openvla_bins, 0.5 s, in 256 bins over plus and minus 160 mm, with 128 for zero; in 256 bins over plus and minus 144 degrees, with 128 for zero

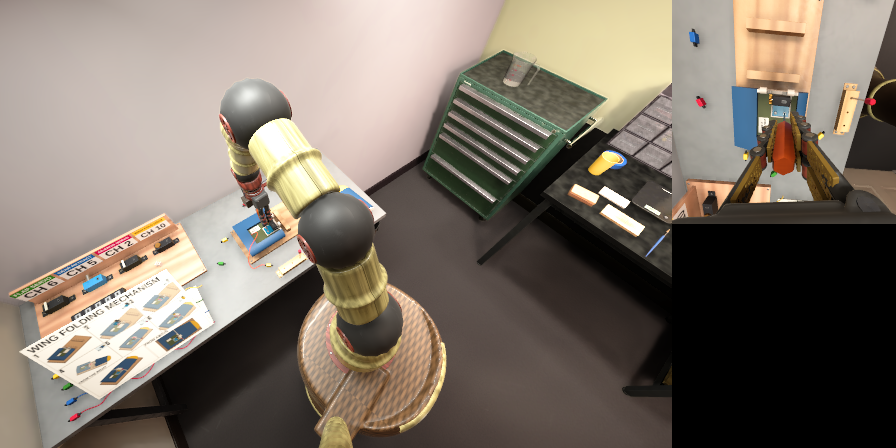R -281 -23 1064, -2 53 85, 71 61 -36, 21. Base. Camera 1046, 0 -53 -85

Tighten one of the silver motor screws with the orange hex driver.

129 132 126 128 156 174 24 128 128 128
